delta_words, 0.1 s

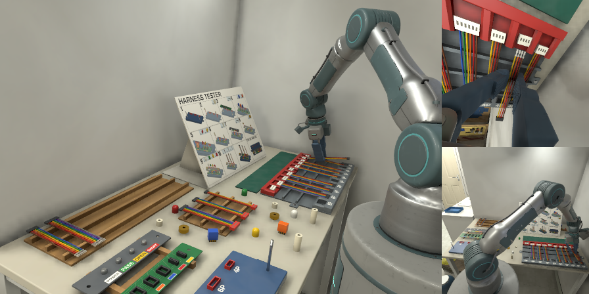R 432 432 1276, 31 95 7, 43 -20 88, 14. Base. Camera 466, 3 31 95, 100 -8 0

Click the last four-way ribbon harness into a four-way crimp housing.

R left 3 down 2 away 3 tipnear 4 tipright 1 close 5
